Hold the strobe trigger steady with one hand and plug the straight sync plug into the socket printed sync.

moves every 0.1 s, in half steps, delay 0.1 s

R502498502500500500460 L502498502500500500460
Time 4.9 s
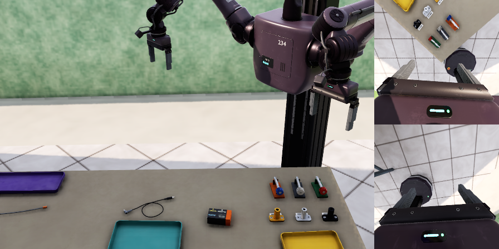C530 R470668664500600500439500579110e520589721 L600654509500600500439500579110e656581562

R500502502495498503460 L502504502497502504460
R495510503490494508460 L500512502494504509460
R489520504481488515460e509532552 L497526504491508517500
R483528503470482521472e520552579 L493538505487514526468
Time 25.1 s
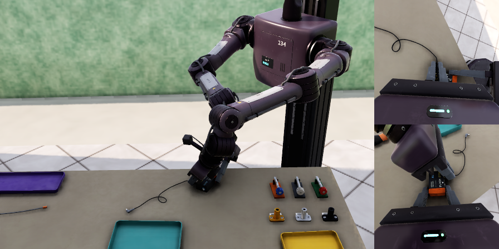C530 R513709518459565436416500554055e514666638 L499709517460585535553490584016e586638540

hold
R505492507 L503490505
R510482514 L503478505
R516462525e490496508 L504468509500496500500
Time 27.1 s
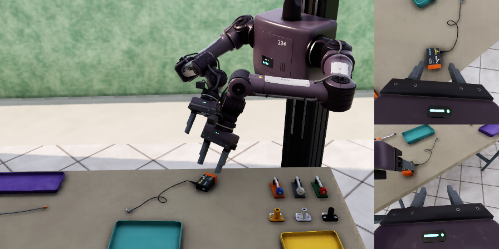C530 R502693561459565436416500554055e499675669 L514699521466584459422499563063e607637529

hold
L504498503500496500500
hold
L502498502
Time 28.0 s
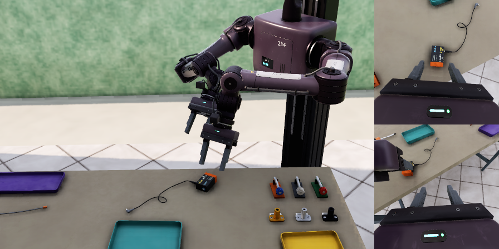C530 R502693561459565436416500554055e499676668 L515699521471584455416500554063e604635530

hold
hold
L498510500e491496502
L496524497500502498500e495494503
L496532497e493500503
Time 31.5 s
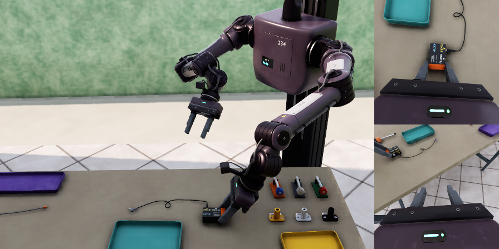C530 R502693561459565436416500554055e499675669 L519709475448585505509500600039e608636529

Le491506506
hold
hold
hold
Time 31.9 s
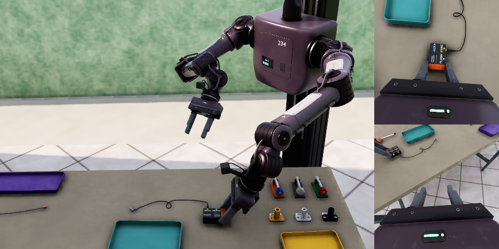C530 R502693561459565436416500554055e499675669 L519709475447585505509500600039e608636529

hold
hold
L503496507
hold
hold
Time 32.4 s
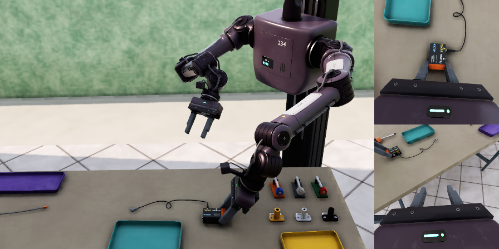C530 R502693561459565436416500554055e499675669 L520709475448585505509500600039e609636529

hold
L501498504500500500517
hold
hold
hold
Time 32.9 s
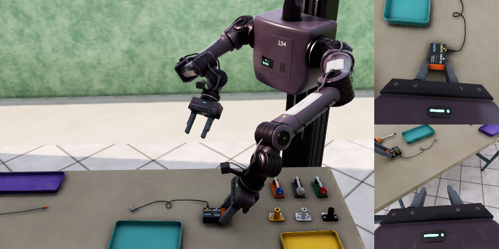C530 R502693561459565436416500554055e499675669 L520709475448585505509500600039e609636529

hold
hold
L504492503
L509484504
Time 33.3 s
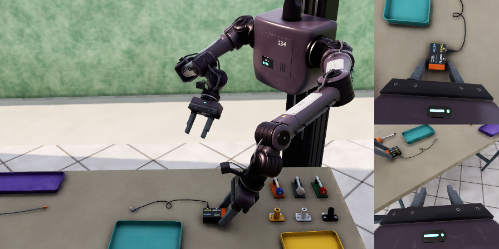C530 R502693561459565436416500554055e499675669 L520709475448585505509500600056e609636529

L516472503
L520456502
L522444502
L522436502
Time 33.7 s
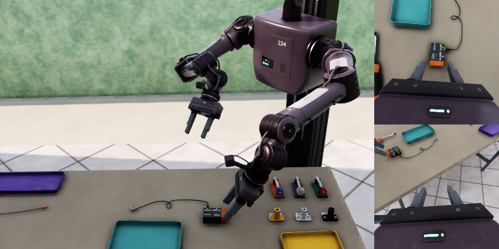C530 R502693561459565436416500554055e499675669 L523702475447585505509500600056e612633528

L520442502
L516454503
L511470504
hold
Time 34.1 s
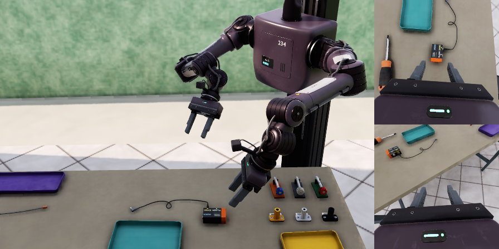C530 R502693561459565436416500554055e499675669 L527691475447585505509500600056e616628528

L502496502
hold
hold
hold
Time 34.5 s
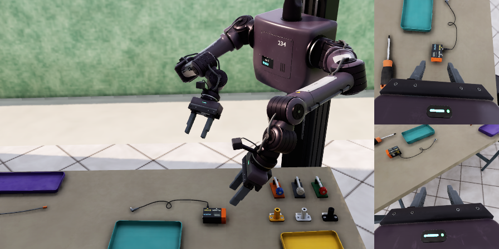C530 R502693561459565436416500554055e499675669 L527690475448585505509500600056e616627528

hold
hold
hold
hold
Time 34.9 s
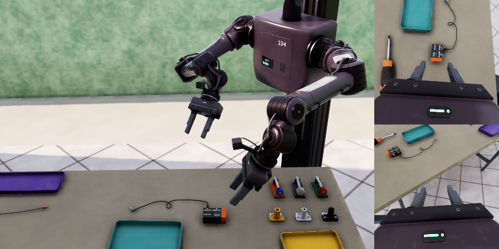C530 R502693561459565436416500554055e499675669 L527690475448585505509500600056e616627528

hold
hold
hold
hold
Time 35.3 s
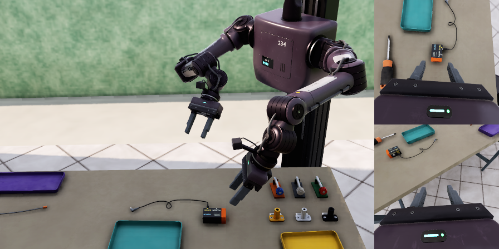C530 R502693561459565436416500554055e499675669 L527690475448585505509500600056e616627528

done
